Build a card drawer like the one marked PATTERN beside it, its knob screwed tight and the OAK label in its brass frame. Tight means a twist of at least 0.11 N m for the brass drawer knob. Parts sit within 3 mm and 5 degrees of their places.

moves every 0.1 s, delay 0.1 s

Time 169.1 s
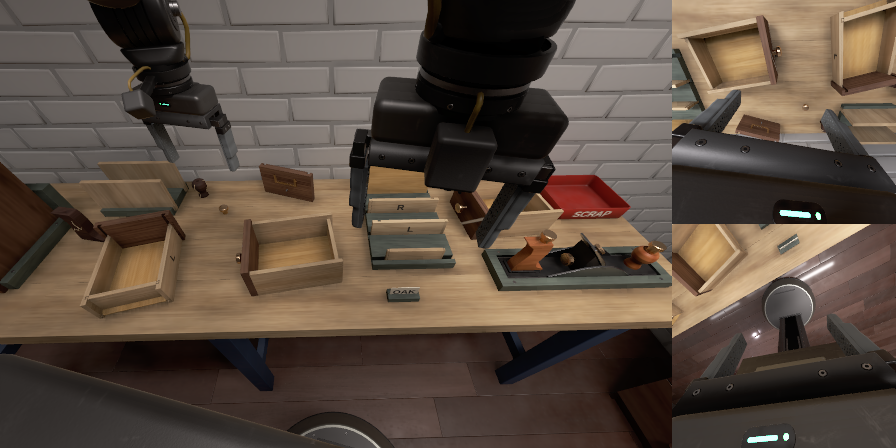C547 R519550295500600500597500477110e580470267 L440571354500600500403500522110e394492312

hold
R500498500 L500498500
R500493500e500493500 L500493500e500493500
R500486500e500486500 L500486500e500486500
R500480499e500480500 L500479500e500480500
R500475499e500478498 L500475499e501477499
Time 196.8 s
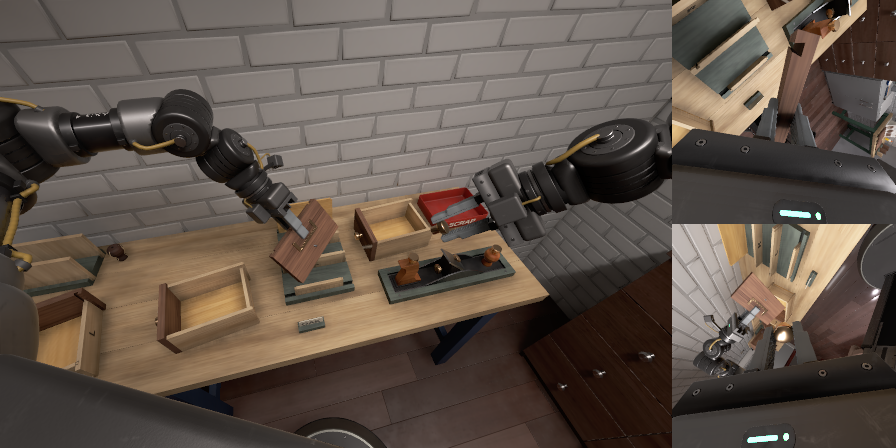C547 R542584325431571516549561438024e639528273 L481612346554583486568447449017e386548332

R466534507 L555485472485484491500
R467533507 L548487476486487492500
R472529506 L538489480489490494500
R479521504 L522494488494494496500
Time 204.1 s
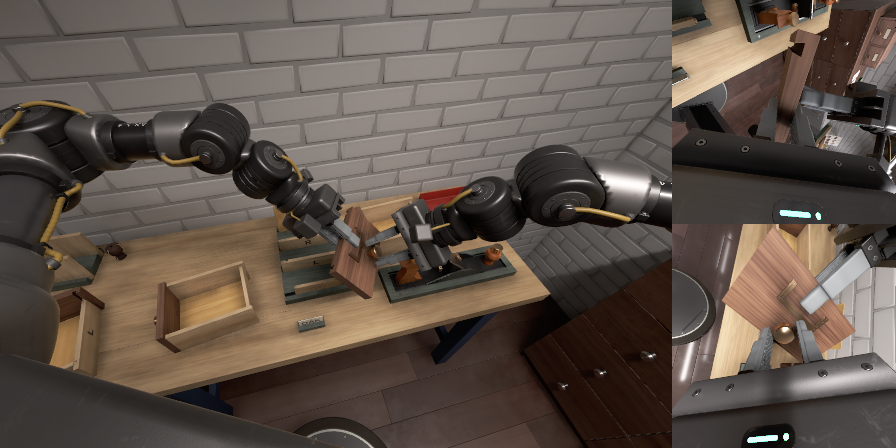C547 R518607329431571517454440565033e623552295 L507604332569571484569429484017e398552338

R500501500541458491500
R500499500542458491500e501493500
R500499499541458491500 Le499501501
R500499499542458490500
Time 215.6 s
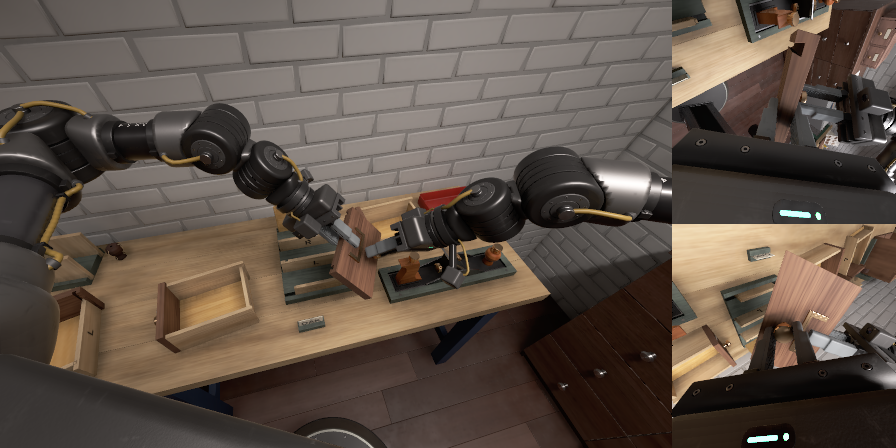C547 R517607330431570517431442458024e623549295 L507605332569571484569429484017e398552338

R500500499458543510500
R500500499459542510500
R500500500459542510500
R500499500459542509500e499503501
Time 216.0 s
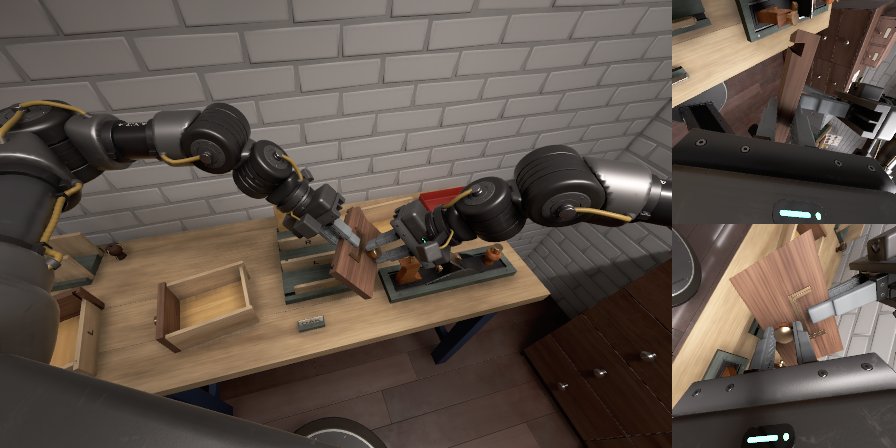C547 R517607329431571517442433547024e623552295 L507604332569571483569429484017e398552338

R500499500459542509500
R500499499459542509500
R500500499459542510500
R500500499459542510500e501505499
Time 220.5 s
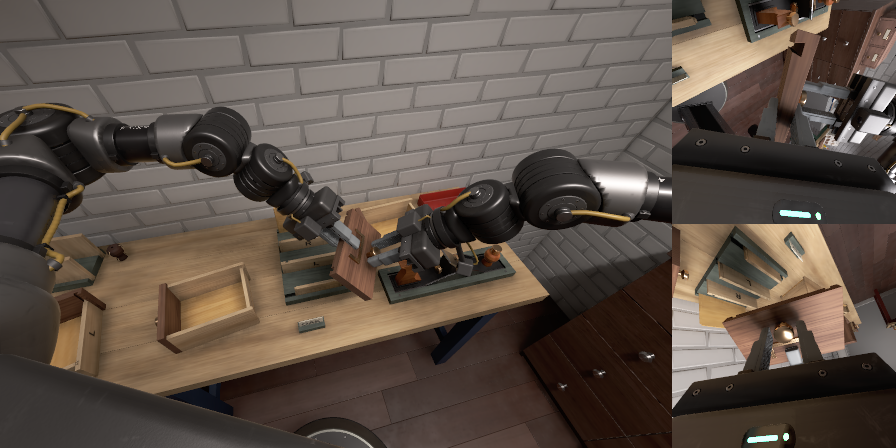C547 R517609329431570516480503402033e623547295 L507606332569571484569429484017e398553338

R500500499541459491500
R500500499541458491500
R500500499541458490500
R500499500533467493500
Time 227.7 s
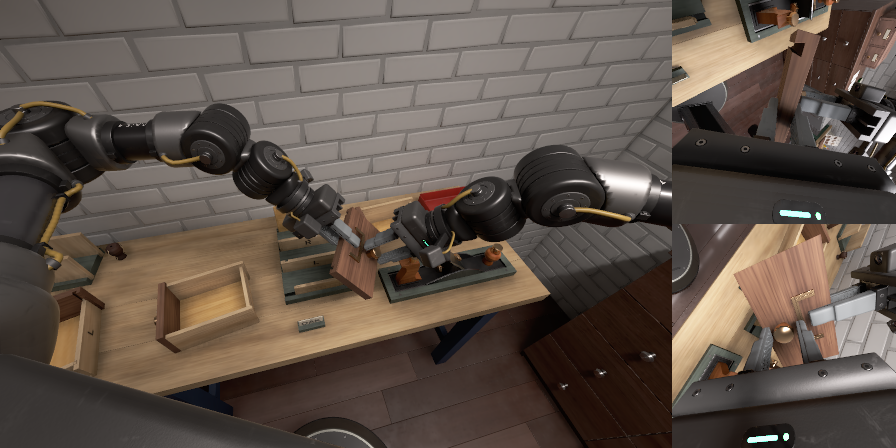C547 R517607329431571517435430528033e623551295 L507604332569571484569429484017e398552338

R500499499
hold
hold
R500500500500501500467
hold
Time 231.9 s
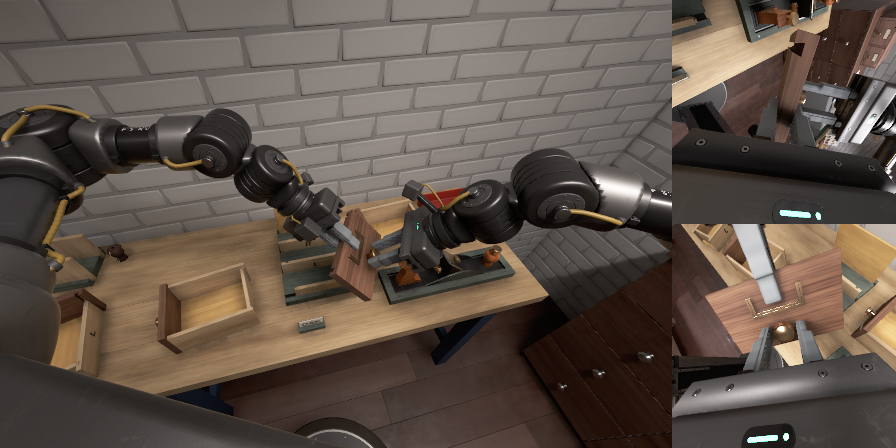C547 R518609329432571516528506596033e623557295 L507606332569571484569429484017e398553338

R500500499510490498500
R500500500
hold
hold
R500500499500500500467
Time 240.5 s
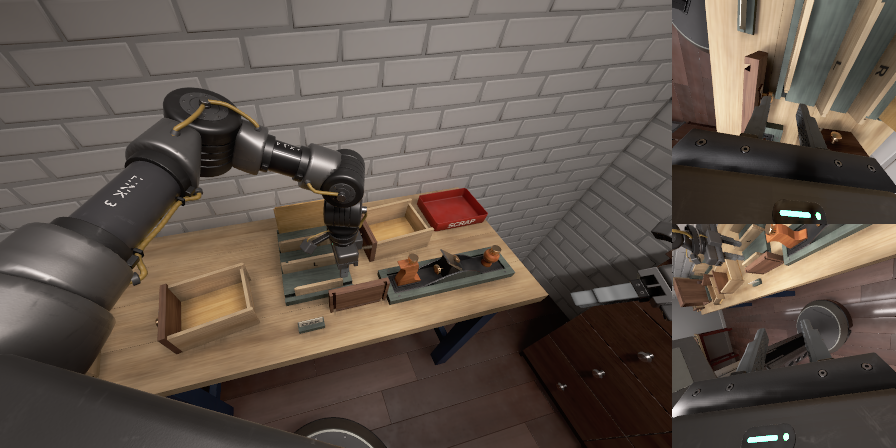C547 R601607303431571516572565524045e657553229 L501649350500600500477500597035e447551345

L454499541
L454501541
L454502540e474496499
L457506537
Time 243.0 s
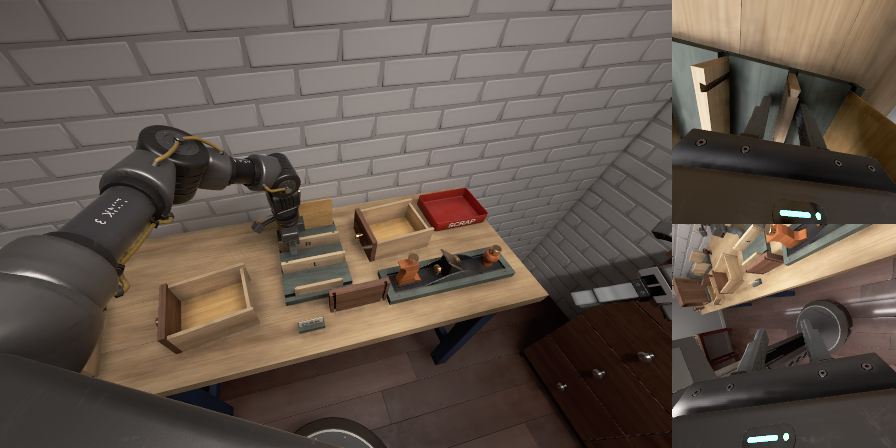C547 R601607303431571516572565524045e657553229 L465671381500600500477500597035e431566345

hold
L500500500
hold
hold
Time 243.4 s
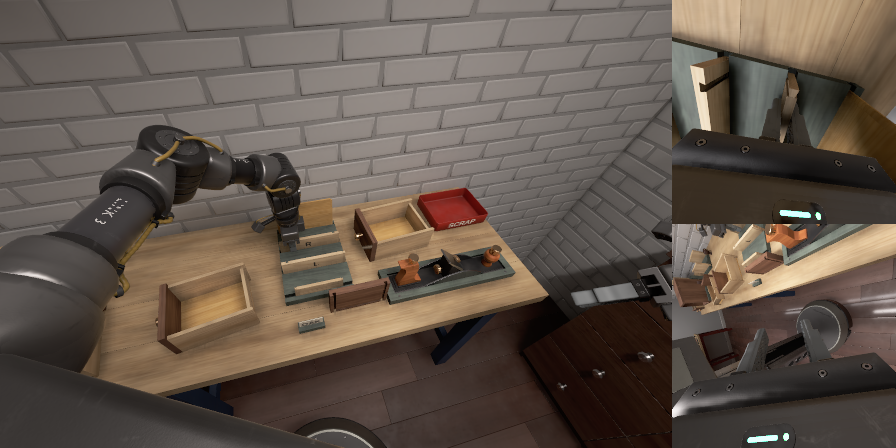C547 R601607303431571516572565524045e657553228 L465671381500600500477500597009e431566345

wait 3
L500492500
L500482500
L500464500e491471502
L500451498500501500500e489462503
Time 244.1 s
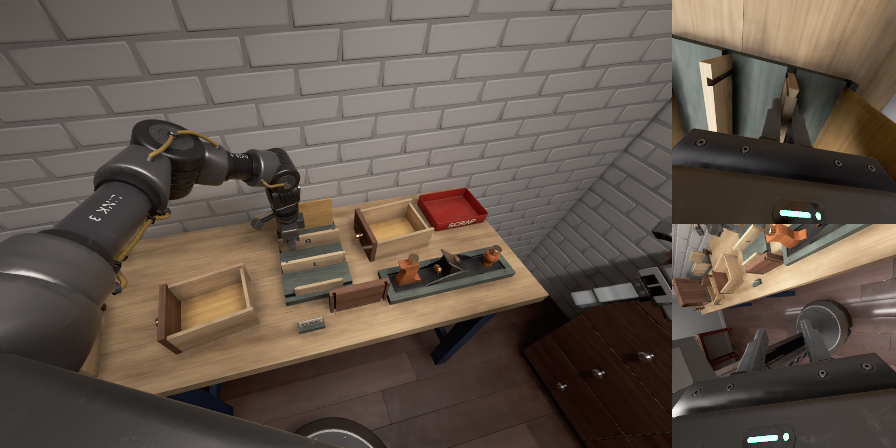C547 R601607303431571516572565524045e657553228 L466666381500600500477500597009e430563345

L504444492500507500500e488457500
L511447481499514500500
L520464466499525500500
L528480454500535500500
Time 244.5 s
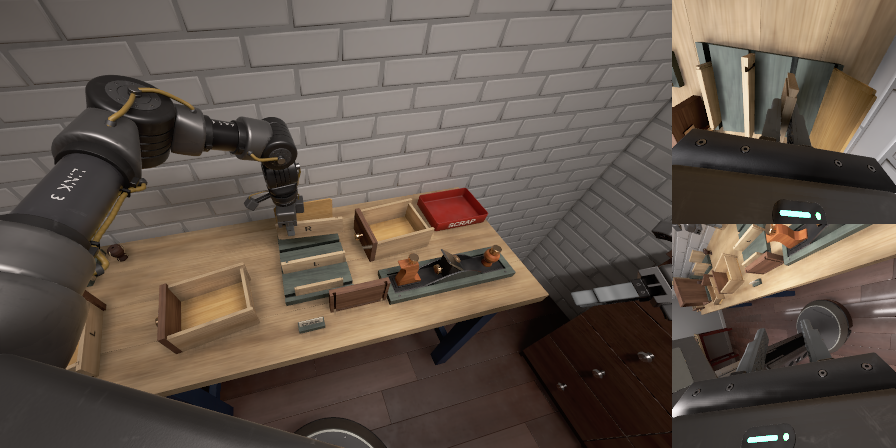C547 R601606303431571516572565524045e657553229 L468646377500600500490500600009e425547345

L532491448500540500500
L533494447499541500500e521486500
R500500500 L533497447499541500500
L533499446499541500500
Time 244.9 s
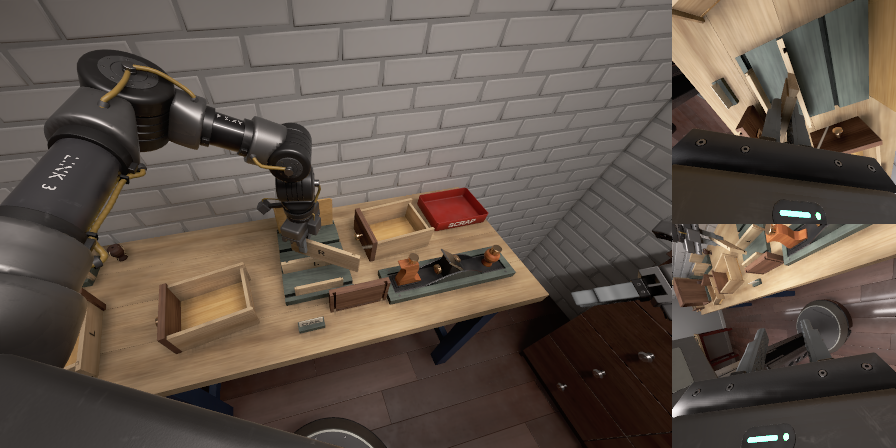C547 R601606303431571516572565524045e657553228 L481641356500600500544500590009e429540345

L533500446500541500500
L533500446500541500500
L532501447499540500500
L529502452499537500500e543497495
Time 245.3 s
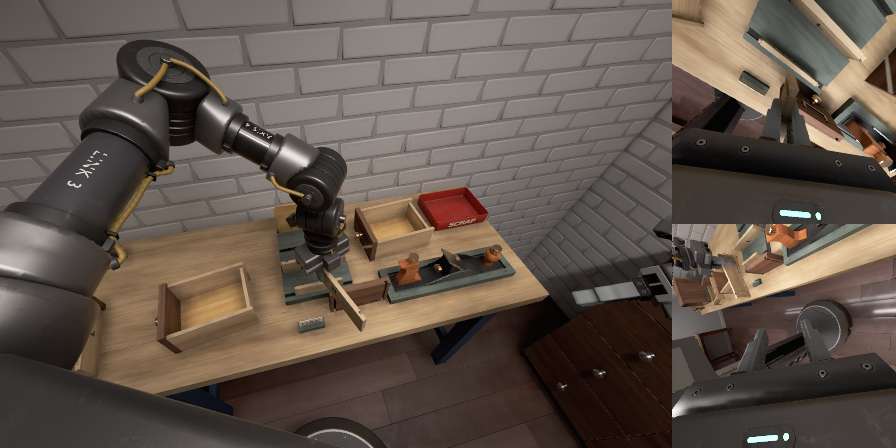C547 R601606303431571516572565524045e657553229 L492641337500600501582500557009e442537345

L520508467499525500500
L509511485500512499500
L502510496
L499504500
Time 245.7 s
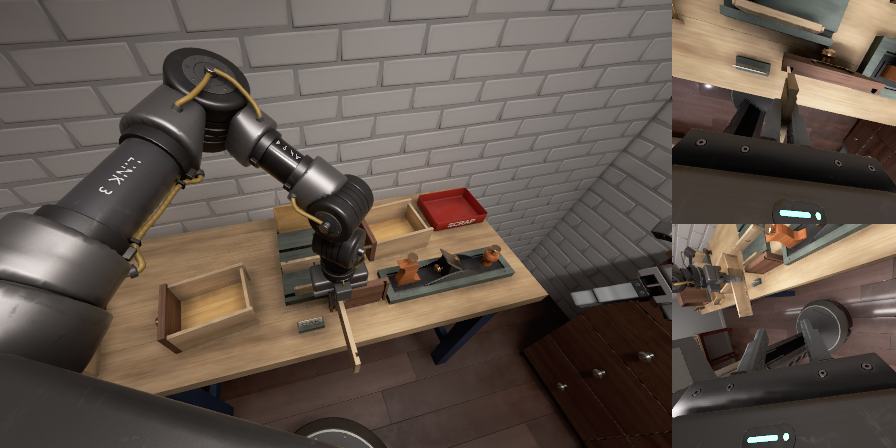C547 R601607303431571516572565524045e657553229 L500645323500600501597500523009e455539344

hold
hold
hold
hold
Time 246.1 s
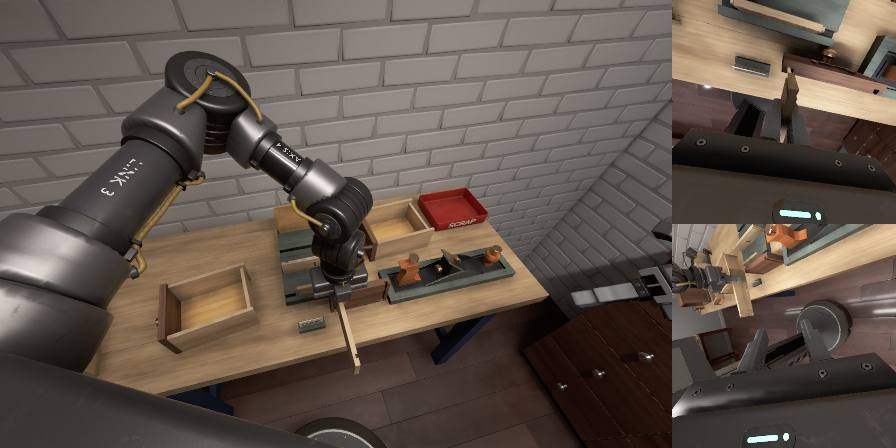C547 R601606303431571516572565524045e657553229 L501646323500600500597500523009e455540343

hold
hold
hold
hold
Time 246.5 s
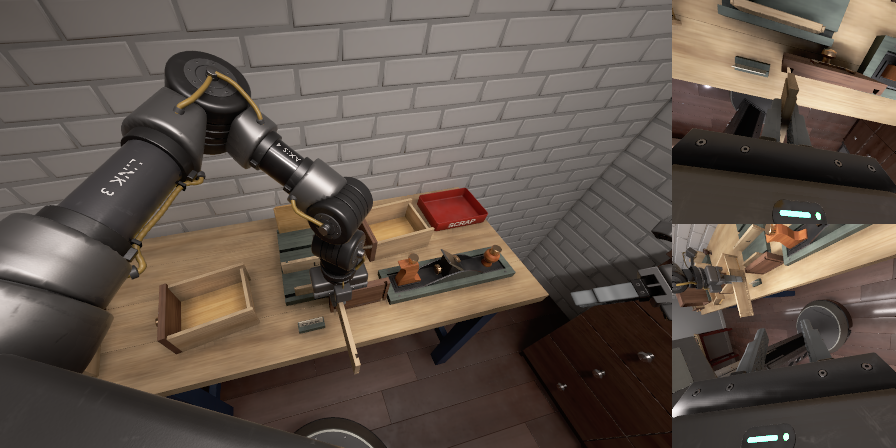C547 R601606303431571516572565524045e657553228 L501646323500600500597500523009e455540343

L500501501
L499502502500500501500
L499503501
L499503500
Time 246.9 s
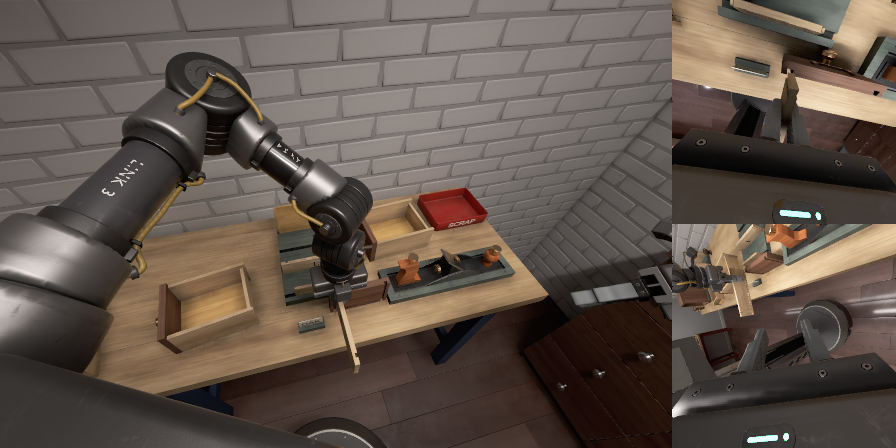C547 R601606303431571516572565524045e657553229 L500646323500600500597500523009e455541343

L500503500
L500503500
L500504500
L500506500
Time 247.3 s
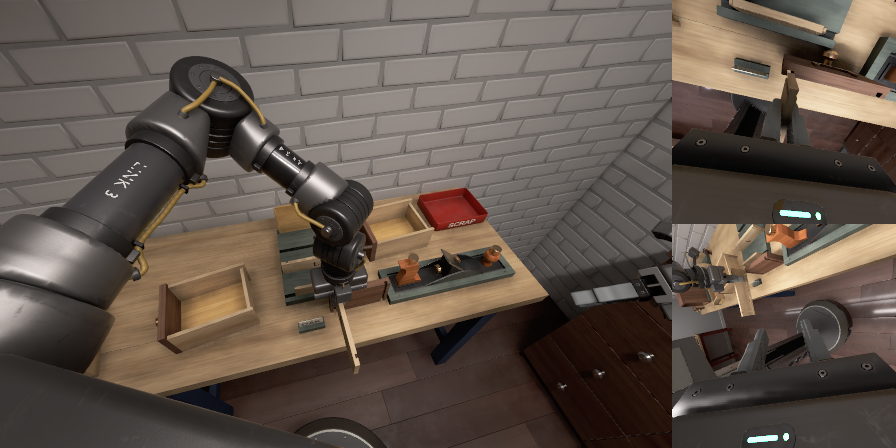C547 R601606303431571516572565524045e657553229 L500648323499600500597500523009e456542343

L500506500
L499506500
hold
hold
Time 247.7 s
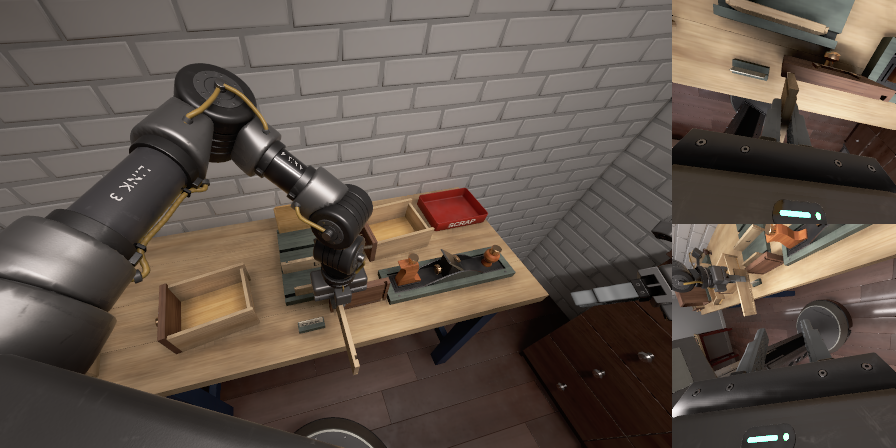C547 R601606303431571516572565524045e657553228 L500650323499600500597500523009e456544343

L500500500
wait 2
L500507500
L500515500
L500524500
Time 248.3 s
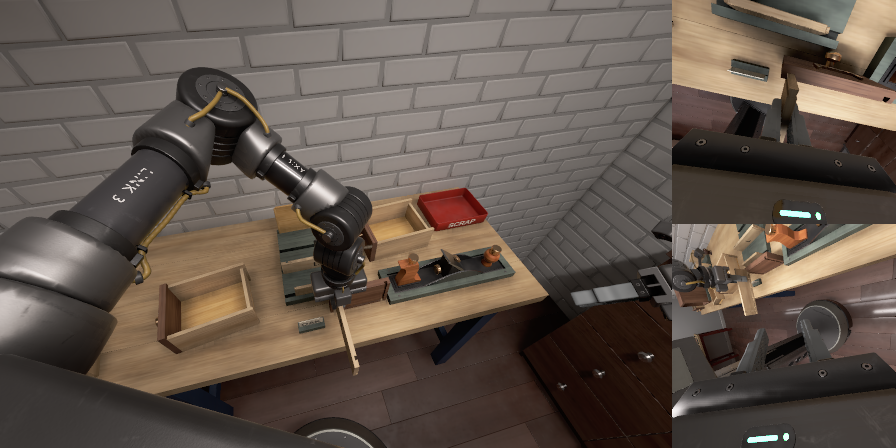C547 R601606303431571516572565524045e657553229 L500652323499600500597501523009e456545344

L500528500
L500531500
L500530500
L500528499
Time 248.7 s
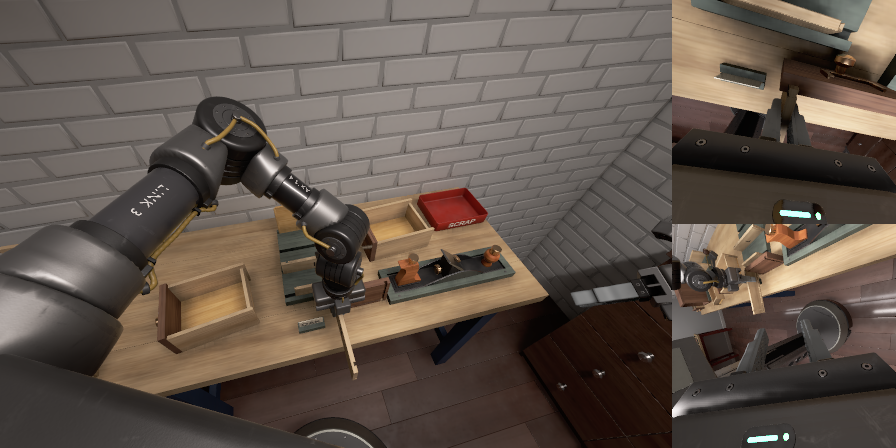C547 R601606303431571516572565524045e657553228 L500662324499600500597501523009e457554344

L500524500e496529498
L500517500
L499510500
hold
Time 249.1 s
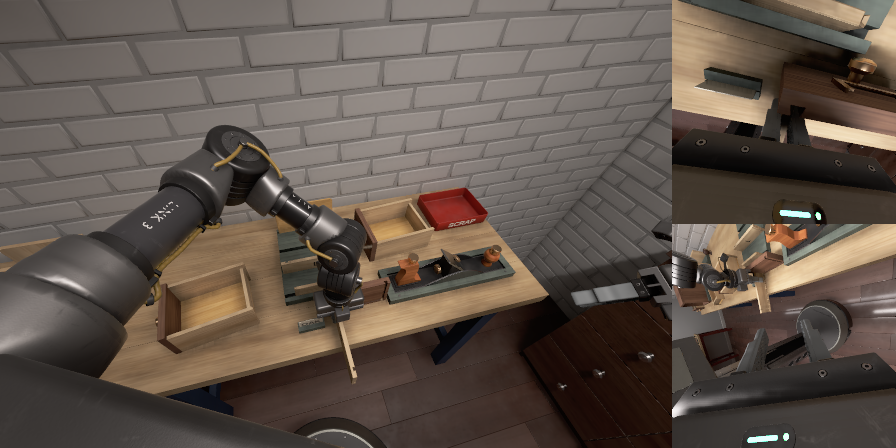C547 R601606303431571516572565524045e657553228 L500672324499600500597501523009e457565343

hold
hold
L500500500500500500527
L500500500
hold
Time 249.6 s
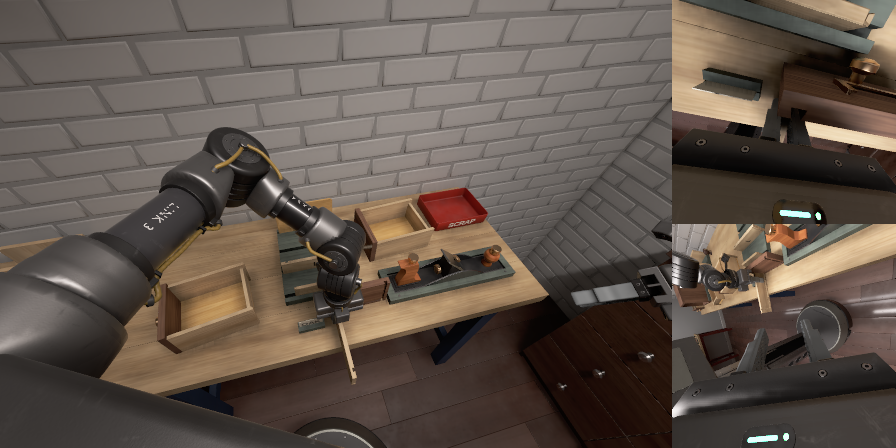C547 R601606303431571516572565524045e657553229 L500673324499600501597500523013e456566343

hold
hold
hold
L500493500
L500482500
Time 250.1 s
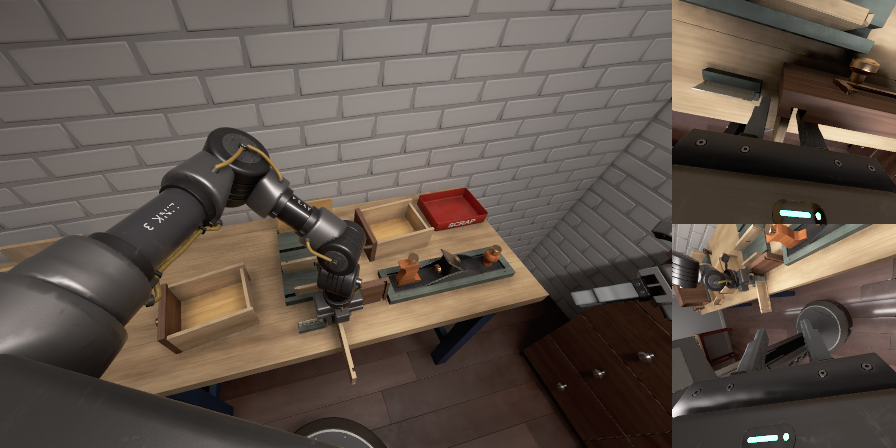C547 R601606303431571516572565524045e657553229 L500673323499600500597500523036e457566343

L500468500
L499457500
L499454507500508500500
L498460520499520500500e490461502
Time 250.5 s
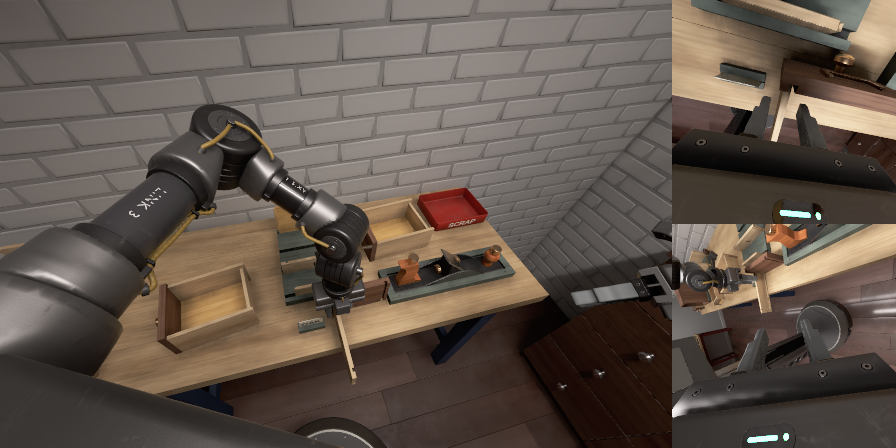C547 R601606303431571516572565524045e657553229 L500659324500600501597500522036e455557344

L497473533499533500500e489467501
L496484543499543500500e490475500
L495492547500548500500e494481499
L495496548500549500500e497486499
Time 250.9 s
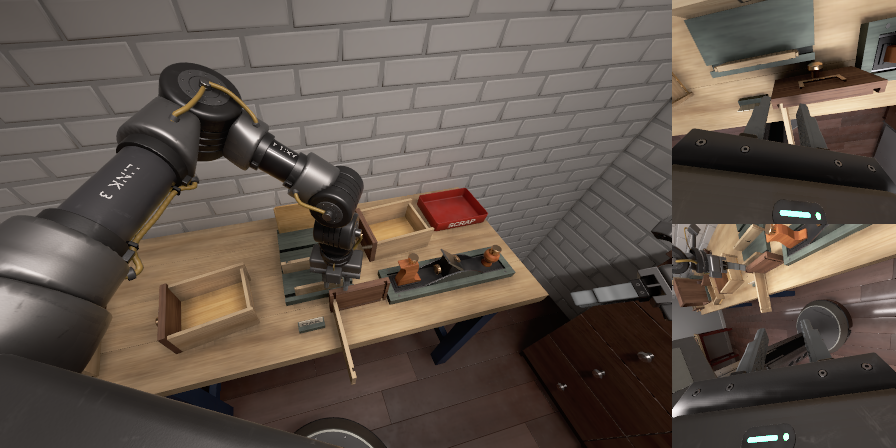C547 R601606303431571516572565524045e657553229 L499649338500600500597500474036e451544345

L496498549500550500500e501492499
L496501548500550500500e498505501
L496506547501549500500e498515502
L495513543501545500500e500522502
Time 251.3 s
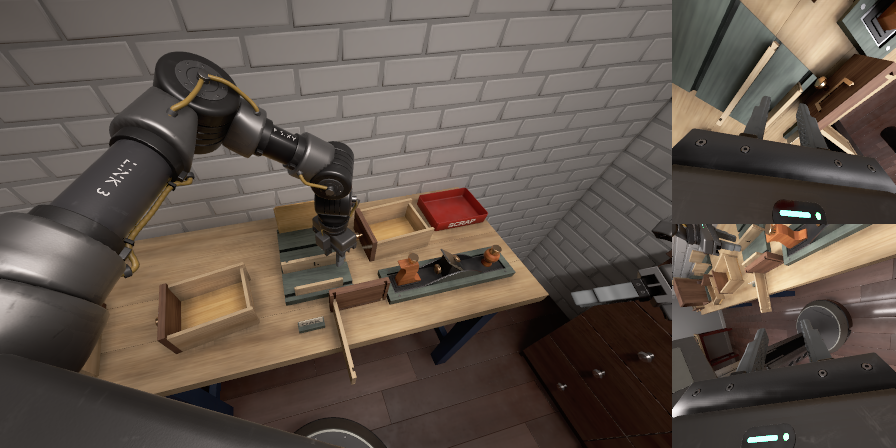C547 R601606303431571516572565524045e657553229 L498648357500600500559500419036e450541345

L497518534500535500500e504525502
Re500501501 L499522517500519500500e503526501
L501517504e501520500
Re501497500 L500510498
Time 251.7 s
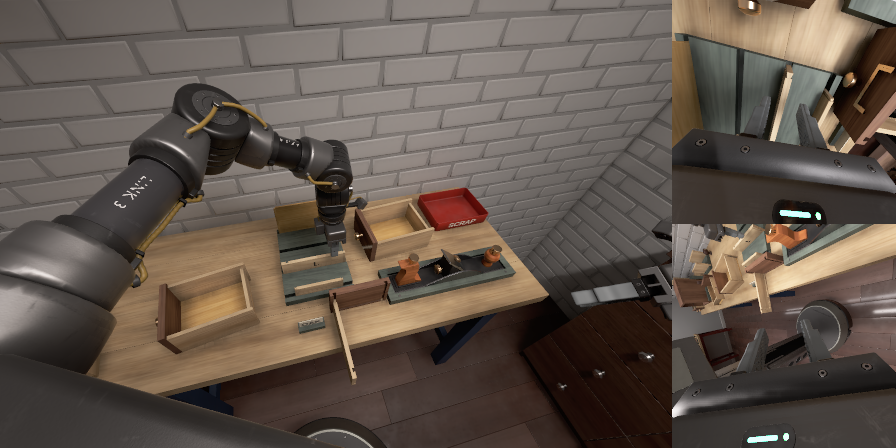C547 R601607303431571516572565524045e657554228 L497656368500600499522500402036e452551344

hold
hold
hold
L499509501
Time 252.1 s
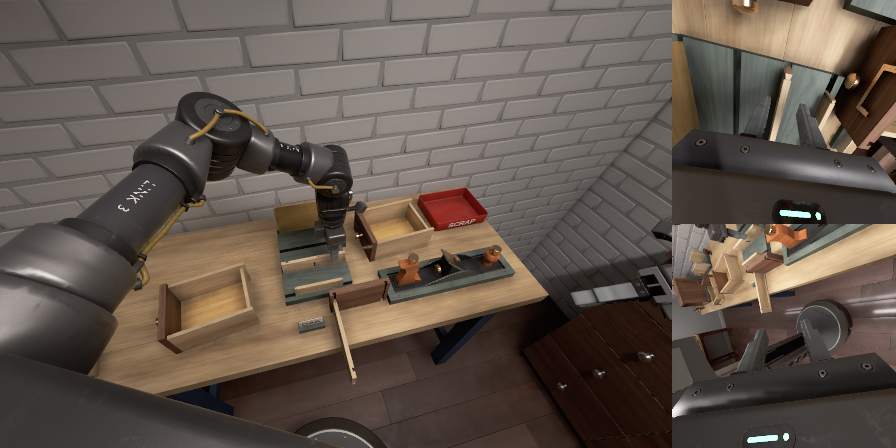C547 R601606303431571516572565524045e657553229 L497657368500600500522500402036e451553345

L499518502
L499524501
L500523501
L499523501
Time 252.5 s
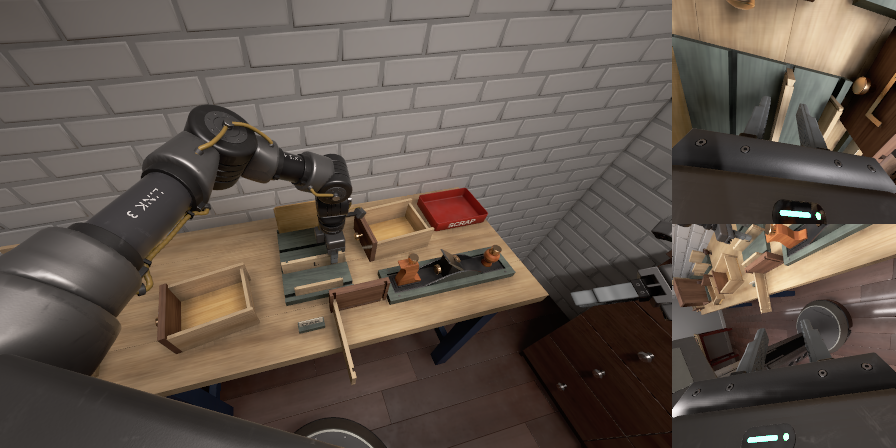C547 R601606303431571516572565524045e657553228 L497664368500600500522500403036e453558344

L499521500
L500513500
hold
L500500500
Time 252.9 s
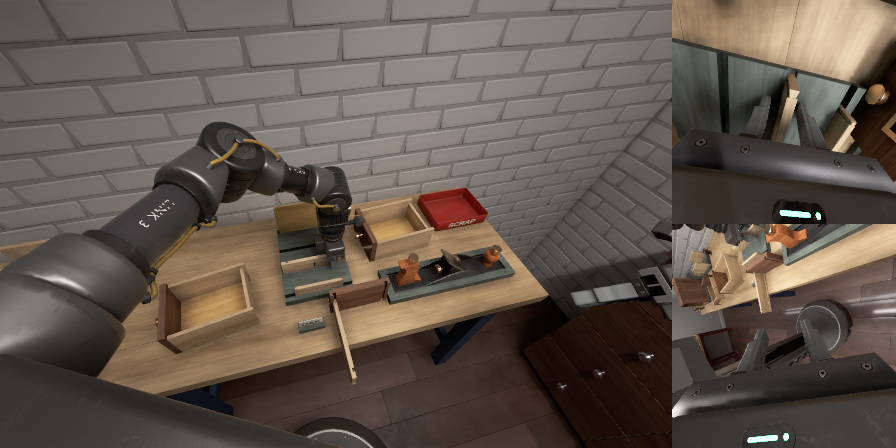C547 R601606303431571516572565524045e657553228 L497671368500600500522500403036e455564343

hold
hold
L500500500500500499464
hold
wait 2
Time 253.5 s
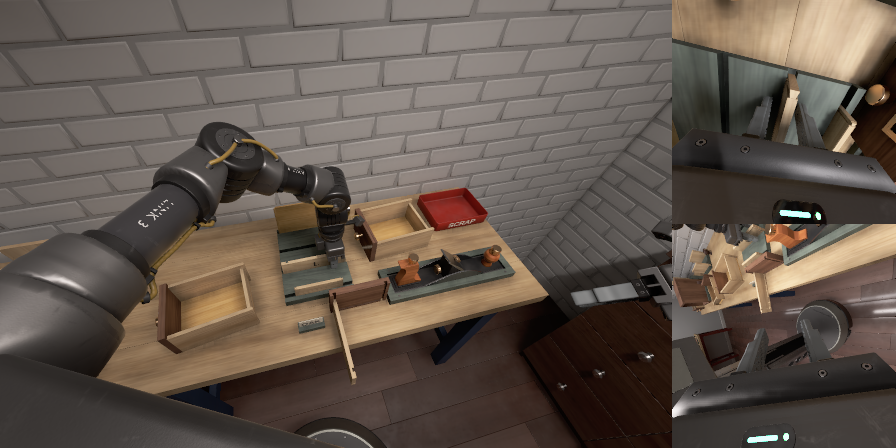C547 R601607303431571516572565524045e657553228 L497671368500600500522500403025e454564344

hold
hold
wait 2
L499491500
L499481500
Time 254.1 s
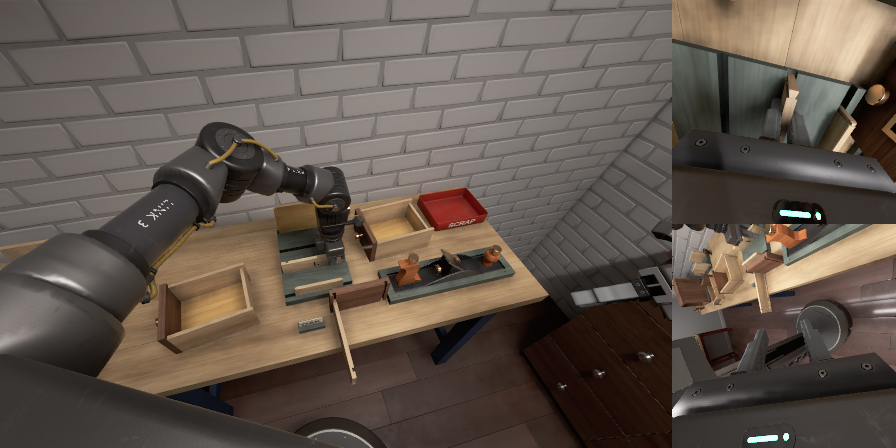C547 R601606303431571516572565524045e657553228 L497671368500600500522500403009e454564344

L500464500
L501451498500499501500
L506444494500493501500
L514449486499483500500
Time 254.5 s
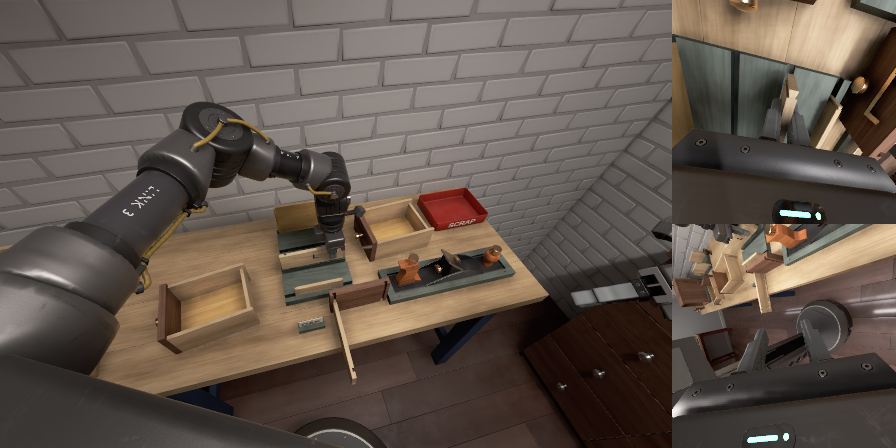C547 R601606303431571516572565524045e657553228 L497659368500600501523501403009e451555345

L526465474499469500500
L536482465500457500500
L542492459500451501500e528507496
L543495459500450500500e534502493
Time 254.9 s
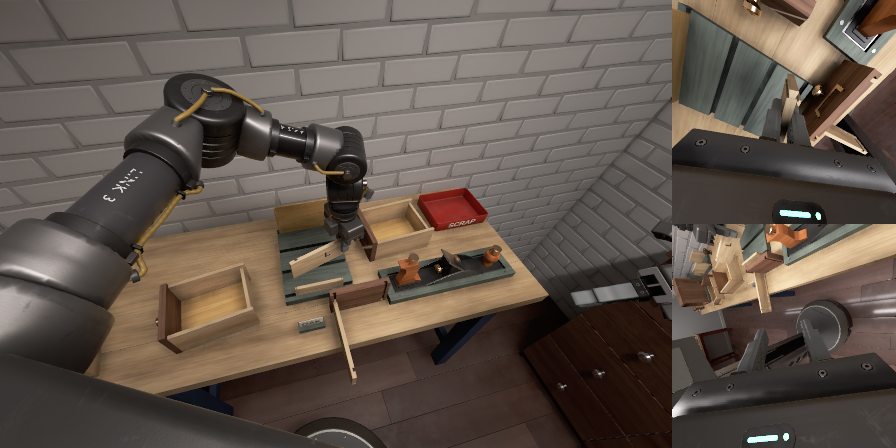C547 R601606303431571516572565524045e657553229 L506644359500600500558500419009e453547344

L542496458500449500500e537501491
Re500497499 L541497458500449500500e540498488
L540500459499450500500e539503487
Re500503500 L539502462499453500500e540501484
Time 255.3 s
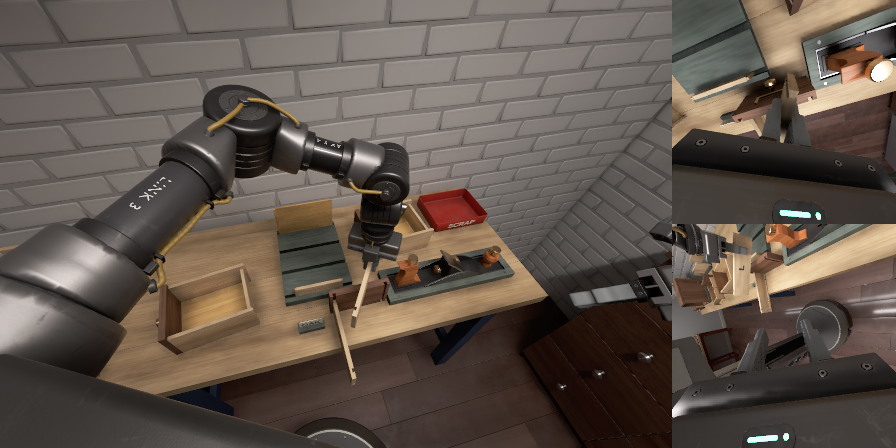C547 R601607303431571516572565524045e657552229 L523643342500600501597500475009e467549341

L526507474500468500500e528503489
L512513487500485500500
L503510497500495500500
hold
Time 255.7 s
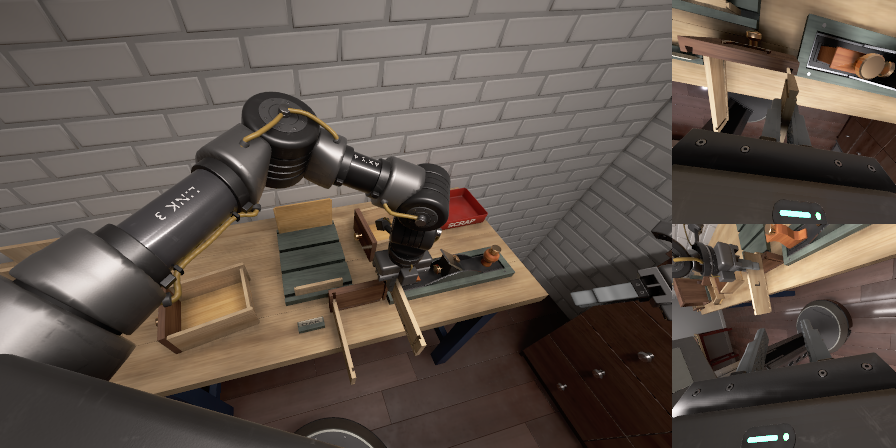C547 R601607303431571516572565524045e657553229 L533644331499600501598500520009e479550336

hold
hold
hold
L499501500
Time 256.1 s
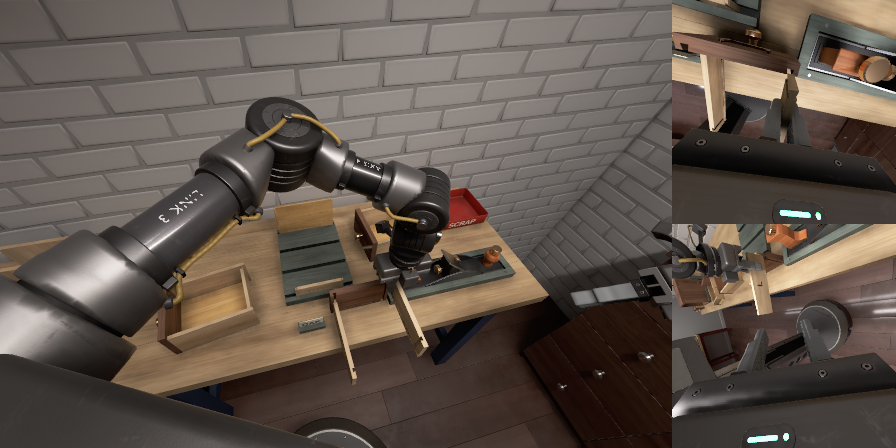C547 R601607303431571516572565524045e657553228 L534646331499600501597500523009e480551335

L498502502
L498503502
L499503501
L500503500
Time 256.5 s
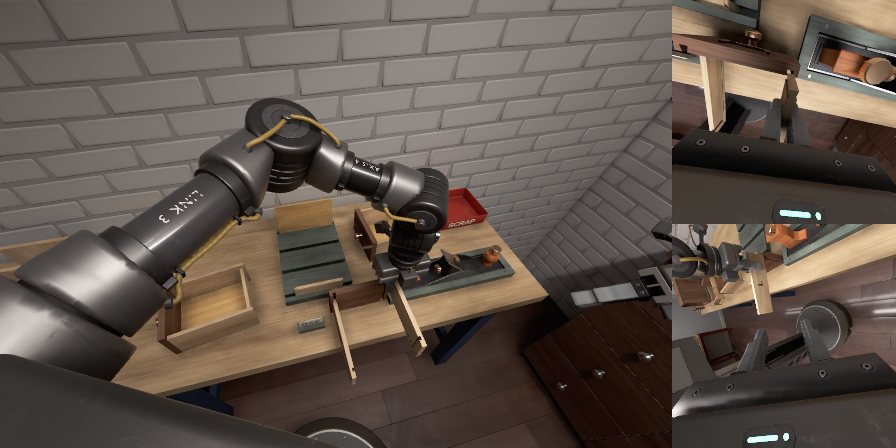C547 R601607303431571516572565524045e657553228 L534647331499600501597501522009e479552335

L500503499
L500504499
L500505500
L500506500
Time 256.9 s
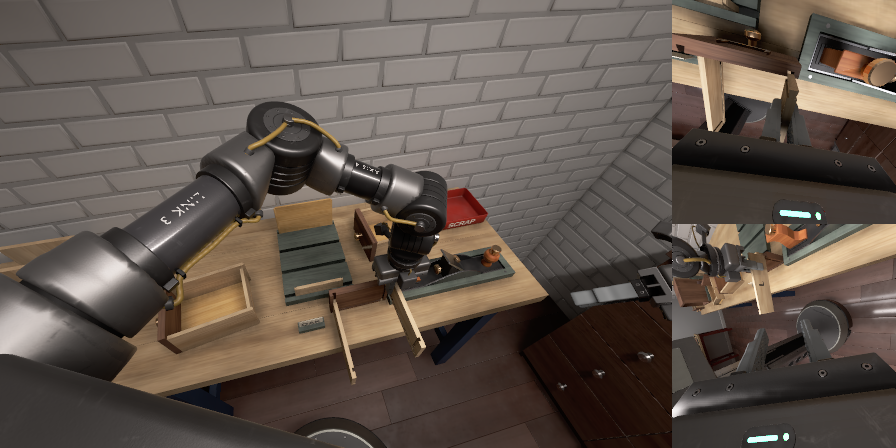C547 R601607303431571516572565524045e657553229 L534648331499600501597501522009e480553335

L500506500
hold
hold
hold
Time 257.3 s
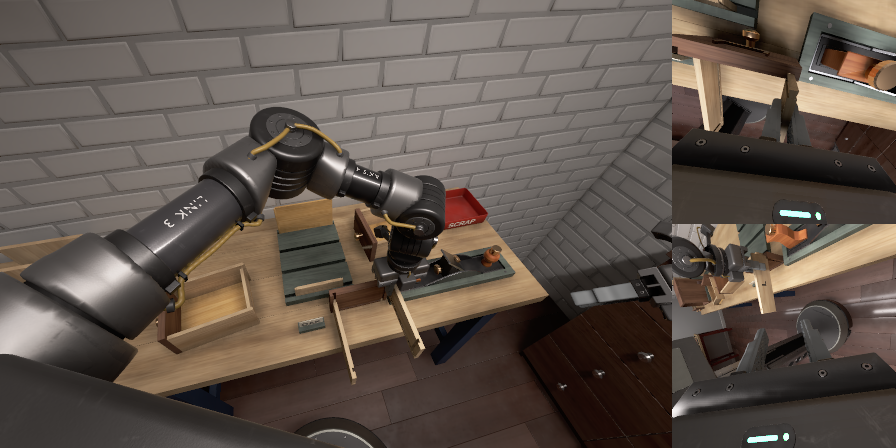C547 R601607303431571516572565524045e657553228 L534651331499600501597501522009e480554335

L500507500
L500515500
L499524500
L499528500
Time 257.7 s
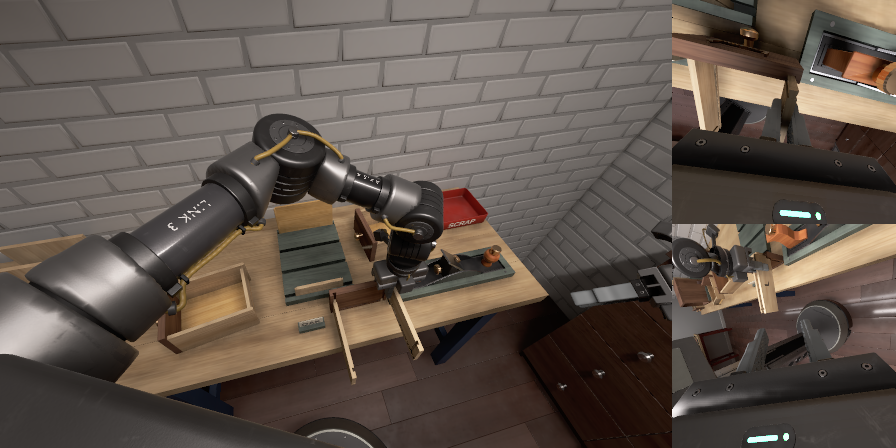C547 R601607303431571516572565524045e657553229 L534654331499600501597500522009e480557335

L500531500
L500531500
L500528500
L500524500
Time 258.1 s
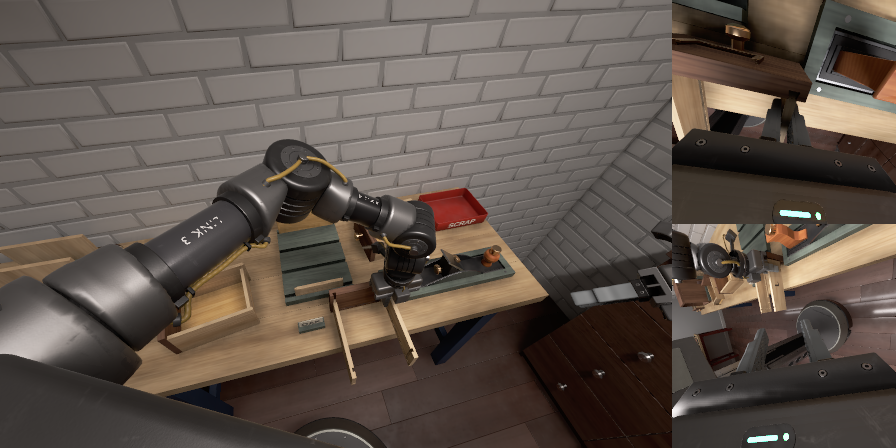C547 R601607303431571516572565524045e657553228 L534667331499600500597501523009e482565333

L500517500
L500510500
L499504500
hold
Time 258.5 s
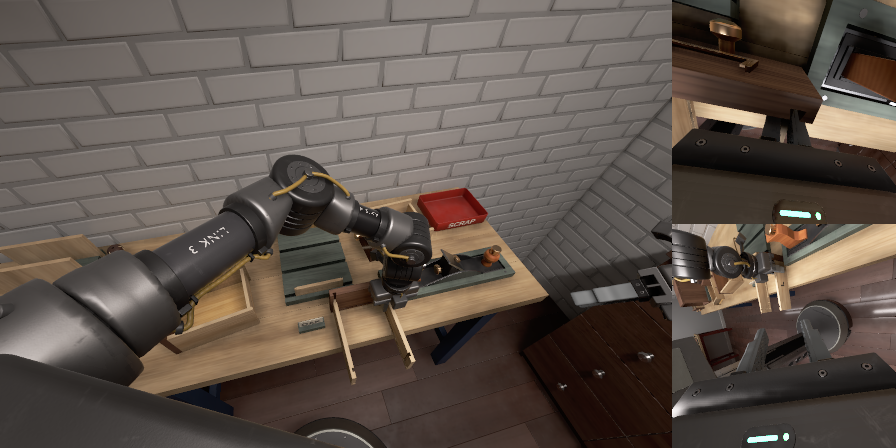C547 R601607303431571516572565524045e657553228 L534673331499600501597500522009e483571331

hold
hold
hold
L500500500500499500527
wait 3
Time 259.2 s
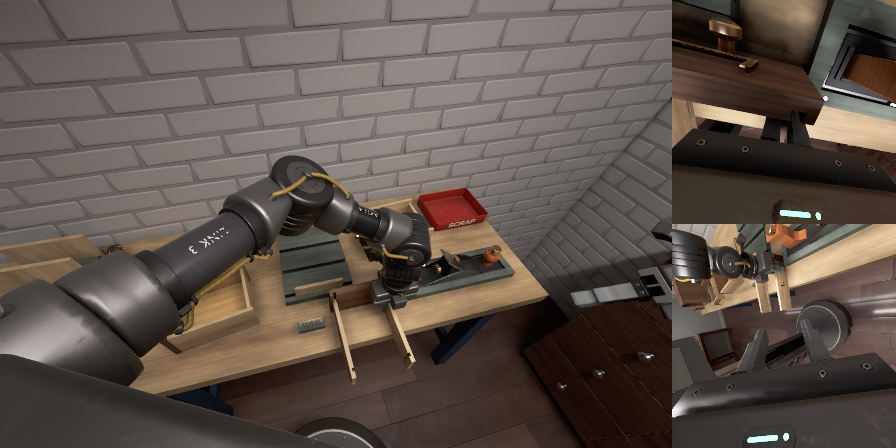C547 R601607303431571516572565524045e657553229 L534673332500600501597500523009e483571331

hold
hold
L499498500
L499487500
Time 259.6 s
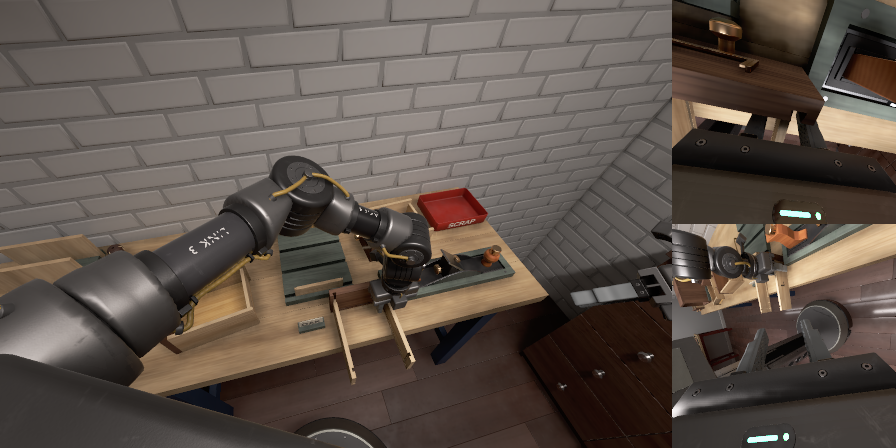C547 R601607303431571516572565524045e657553228 L534674331499600501597500523036e483571331

L499475500e497479506
L500461500
L498454501500499499500
L488455508500494497500
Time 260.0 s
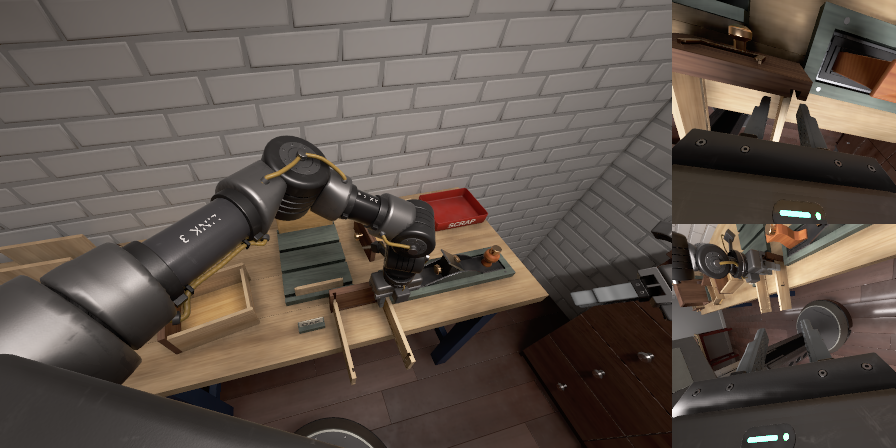C547 R601607303431571516572565524045e657553228 L534665331500600501597500523036e482564333

L475462518500488494500
L462474528500482491500
L456484532499479489500
L453491534499477488500e425500516
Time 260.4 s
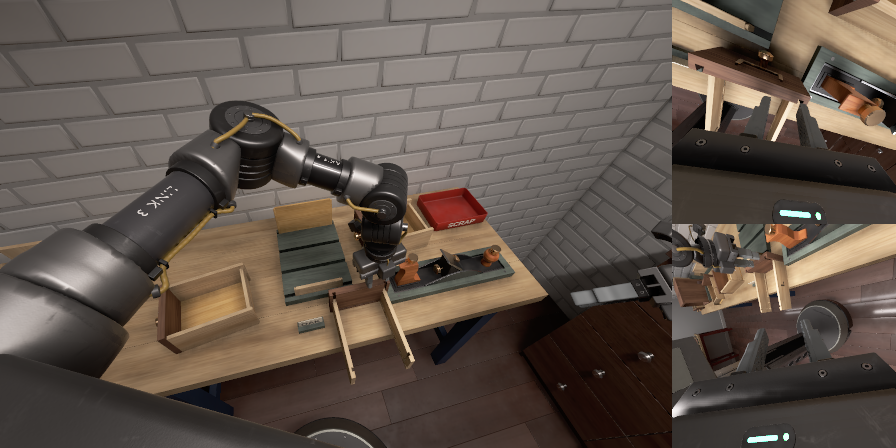C547 R601607303431571516572565524045e657553229 L523648340509600502591491541036e465555341

L453493534499476488500e424500509
L453495534498476488500
L453496534497477488500
L452499534496477487500
